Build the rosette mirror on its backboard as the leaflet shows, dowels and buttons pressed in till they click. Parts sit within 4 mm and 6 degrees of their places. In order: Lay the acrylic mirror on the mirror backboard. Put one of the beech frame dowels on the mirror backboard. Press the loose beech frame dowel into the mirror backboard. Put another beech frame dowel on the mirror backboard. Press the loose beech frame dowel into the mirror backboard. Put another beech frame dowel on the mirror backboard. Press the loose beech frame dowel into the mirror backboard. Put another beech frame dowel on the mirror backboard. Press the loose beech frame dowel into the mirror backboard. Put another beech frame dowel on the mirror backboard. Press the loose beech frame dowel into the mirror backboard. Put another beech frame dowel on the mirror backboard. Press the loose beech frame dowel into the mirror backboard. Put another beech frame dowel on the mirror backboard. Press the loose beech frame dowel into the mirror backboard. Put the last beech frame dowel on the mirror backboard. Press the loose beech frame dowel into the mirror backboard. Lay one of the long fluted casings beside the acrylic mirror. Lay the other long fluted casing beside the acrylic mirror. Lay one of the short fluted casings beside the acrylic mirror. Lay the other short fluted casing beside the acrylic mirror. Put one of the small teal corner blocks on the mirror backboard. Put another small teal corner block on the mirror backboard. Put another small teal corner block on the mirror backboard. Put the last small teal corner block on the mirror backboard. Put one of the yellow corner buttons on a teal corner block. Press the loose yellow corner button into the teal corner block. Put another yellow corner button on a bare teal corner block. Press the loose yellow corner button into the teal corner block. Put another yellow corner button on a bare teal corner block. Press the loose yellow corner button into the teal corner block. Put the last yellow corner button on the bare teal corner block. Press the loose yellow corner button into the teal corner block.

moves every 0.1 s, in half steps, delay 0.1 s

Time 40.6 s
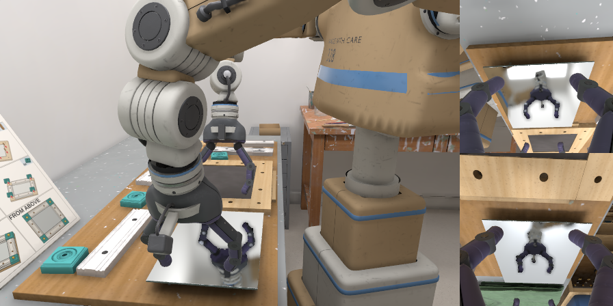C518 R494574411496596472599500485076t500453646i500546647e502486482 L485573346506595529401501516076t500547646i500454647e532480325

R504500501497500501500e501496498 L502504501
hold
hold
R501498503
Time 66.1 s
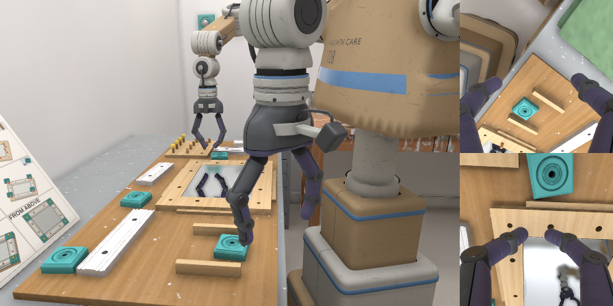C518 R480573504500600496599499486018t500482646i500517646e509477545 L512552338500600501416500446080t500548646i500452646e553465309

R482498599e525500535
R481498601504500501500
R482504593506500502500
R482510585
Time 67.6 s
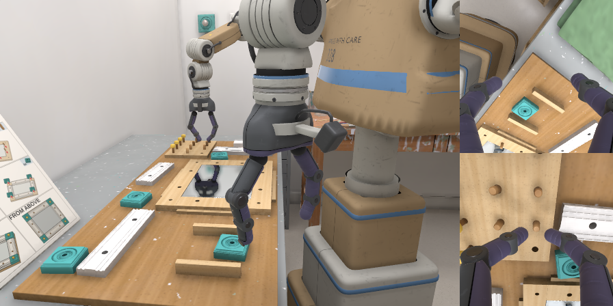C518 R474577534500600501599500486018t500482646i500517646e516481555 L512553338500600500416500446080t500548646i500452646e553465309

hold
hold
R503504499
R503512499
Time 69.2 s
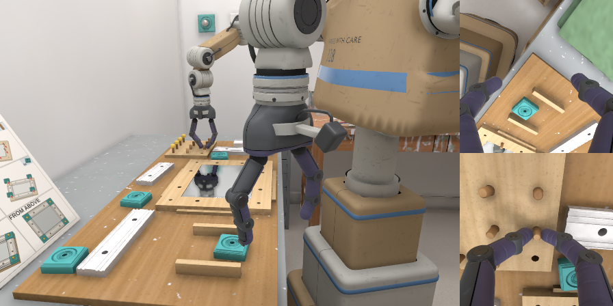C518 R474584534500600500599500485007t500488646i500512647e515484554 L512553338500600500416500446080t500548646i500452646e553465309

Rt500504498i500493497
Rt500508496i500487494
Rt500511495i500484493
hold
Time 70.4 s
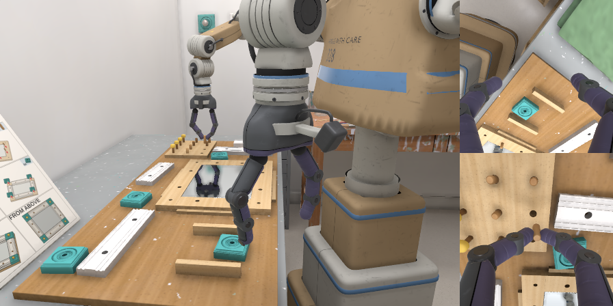C518 R476573529499600500599501485005t500490645i500511646e517480555 L512553338500600500416500446080t500548646i500452646e553465309

R543484409
R547494402e467492456
R547498403
R547498402
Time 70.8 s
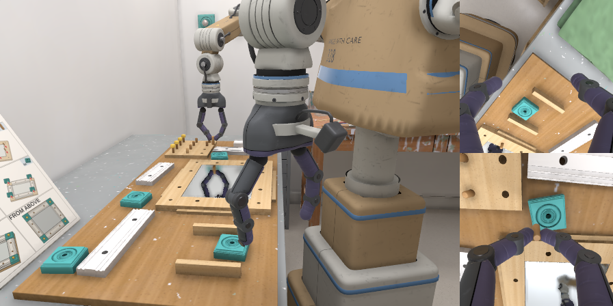C518 R485571510499600501599501485005t500490645i500511646e513478550 L512553338500600500416500446080t500548646i500452646e553465309

R547498402
R549498402
R547498403
R547498402e468500415
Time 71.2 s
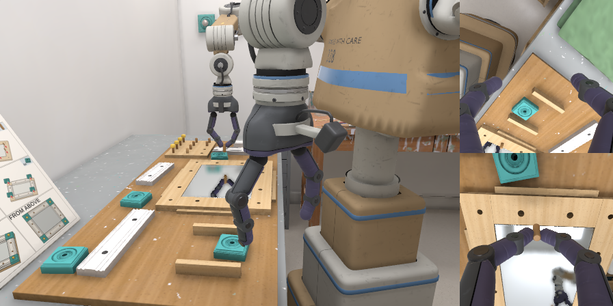C518 R495571488499600501599501485005t500490645i500511646e505478536 L512553338500600500416500446080t500548646i500452646e553465309

R547498403e473496410
R546498405498498499500e482486402
R546496405e491486395
R547498403e497498394
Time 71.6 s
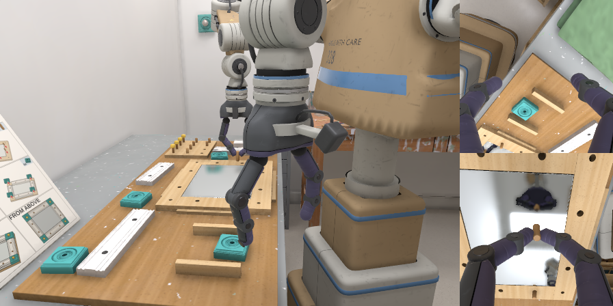C518 R505571463499600500599501486005t500490645i500511646e498476509 L512553338500600500416500446080t500548646i500452646e553465309

R546500405
R545504409
R539510420
R527516446
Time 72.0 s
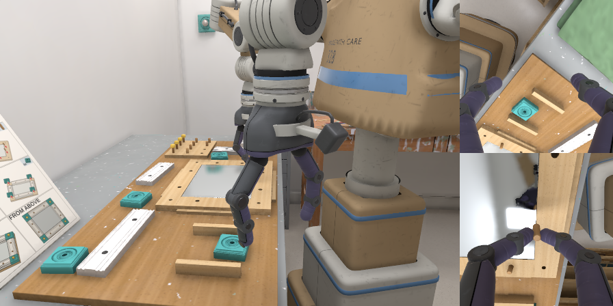C518 R513572445500600501599500486005t500490645i500511646e499477492 L512553338500600500416500446080t500548646i500452646e553465309

R518520468
R510512488
R503502499
R501498503
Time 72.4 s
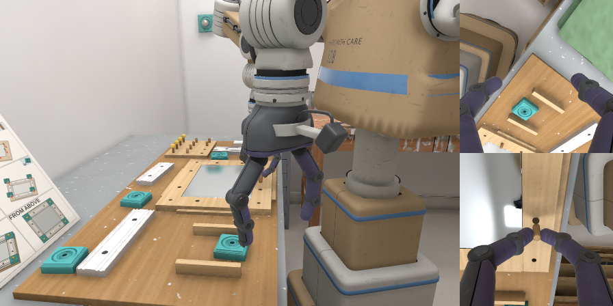C518 R516575439500600500599500486005t500490645i500511646e501481483 L512553338500600500416500446080t500548646i500452646e553465309

hold
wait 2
R501498504
R500498506
hold
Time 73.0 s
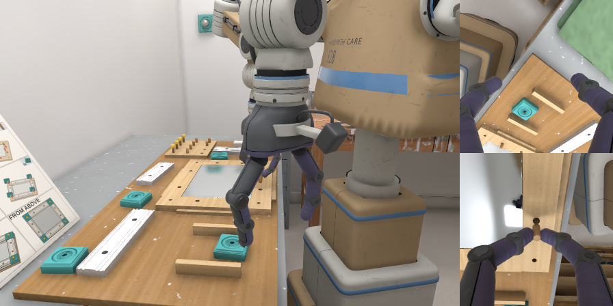C518 R516575439500600500599500486005t500490645i500511646e501481484 L512553338500600501416500446080t500548646i500452646e553465309

hold
hold
R504506501
R504514501
R502518501
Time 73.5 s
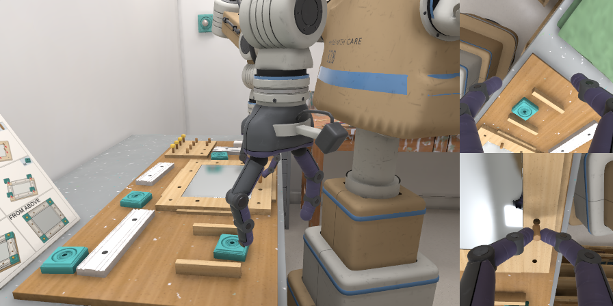C518 R516577439500600500599500486005t500490645i500511646e501483483 L512553338500600500416500446080t500548646i500452646e553465309

R501520503
R501520503
R501516503t500507497i500488495
Rt500502499i500496498
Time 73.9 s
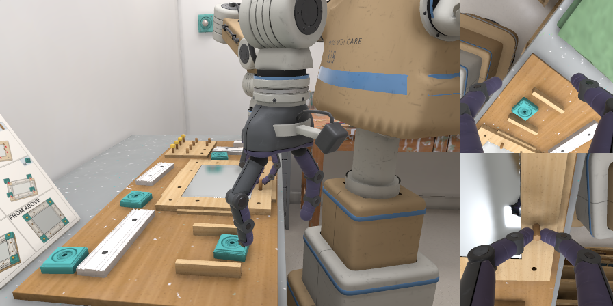C518 R516581439500600500599500486005t500490645i500511646e501485483 L512553338500600500416500446080t500548646i500452646e553465309

R503502503t500499500i500501500
Rt500497500i500503500
Rt500497500i500503500
R501498503
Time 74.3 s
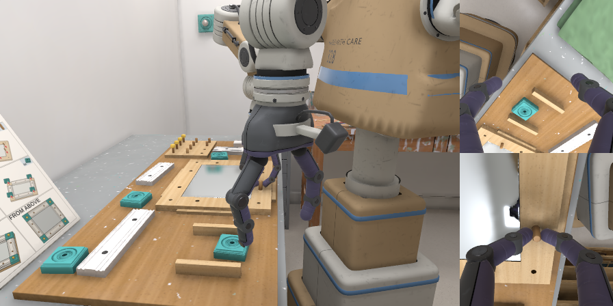C518 R516582439500600500599500486009t500487646i500513646e501486483 L512553338500600500416500446080t500548646i500452646e553465309

R501496503
R501486503t500499500
R501476503t500499500i500501500
R501476503t500499500
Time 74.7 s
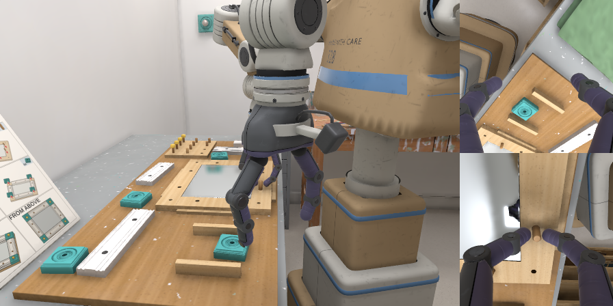C518 R516581439500600500599500486012t500486646i500515646e501486483 L512553338500600500416500446080t500548646i500452646e553465309

R501480503
R501488503
Rt500499500
hold
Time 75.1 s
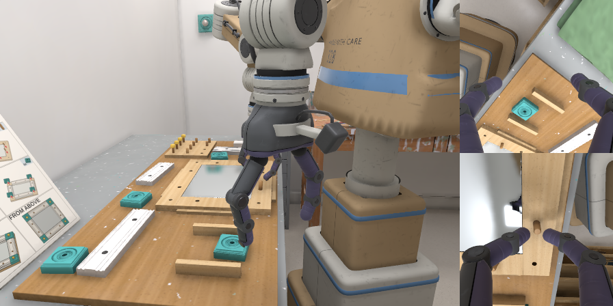C518 R516577439500600500599500486014t500485646i500515646e501483484 L512553338500600500416500446080t500548646i500452646e553465309

Rt500504500i500496500
hold
hold
Rt500504500i500496500
Rt500504500i500496500
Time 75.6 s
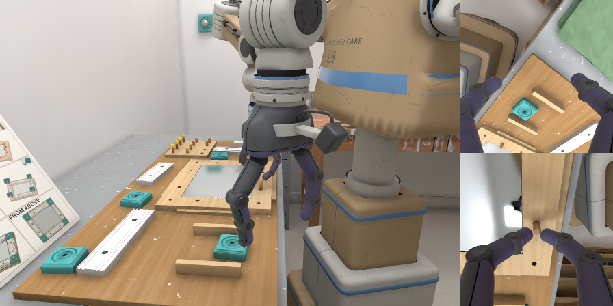C518 R516577439500600500599500486007t500488646i500512646e501483484 L512553338500600500416500446080t500548646i500452646e553465309

Rt500504500i500496500
Rt500504500i500496500
Rt500504500i500496500
R501502503t500501500i500499500
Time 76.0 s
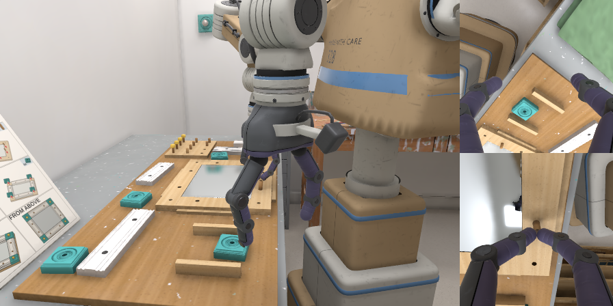C518 R516577439500600500599500486000t500492646i500508646e501483484 L512553338500600500416500446080t500548646i500452646e553465309

R501510503t500504498i500492497
R502514501i500494497
R501514503t500507497i500490496
R501516504i500490496
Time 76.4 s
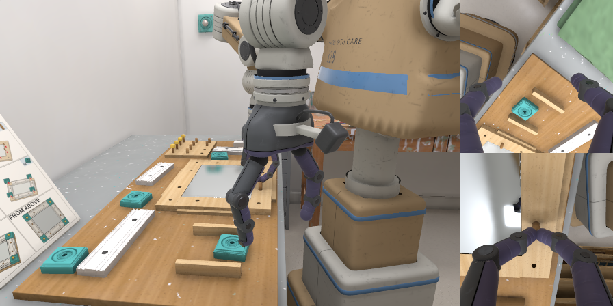C518 R516579439500600500599500486000t500493646i500506646e501484483 L512553338500600500416500446080t500548646i500452646e553465309

R501516504t500508497i500489496
R501512503t500509496i500487495
R501508503i500486494
Rt500510495i500485493
